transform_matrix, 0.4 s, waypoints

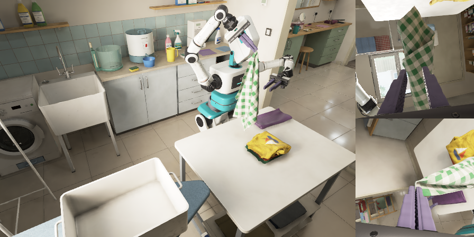R 370 -227 613, 50 55 -67, -49 -46 -74, 2. L 360 15 302, 9 -99 -14, 100 9 -1, 31. Base. Camera 1058 -1193 952, -68 45 -57, 57 82 -3
right matrix: 0.710 -0.492 0.504 0.370 -0.703 -0.456 0.546 -0.227 -0.038 -0.742 -0.669 0.613; gripper: 0.002
left matrix: -0.019 0.996 0.092 0.360 0.140 0.094 -0.986 0.015 -0.990 -0.006 -0.141 0.302; gripper: 0.031
base: 0.000 0.000 0.000

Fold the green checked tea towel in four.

right matrix: 0.583 -0.664 0.468 0.370 -0.774 -0.279 0.569 -0.228 -0.247 -0.694 -0.677 0.612; gripper: 0.001
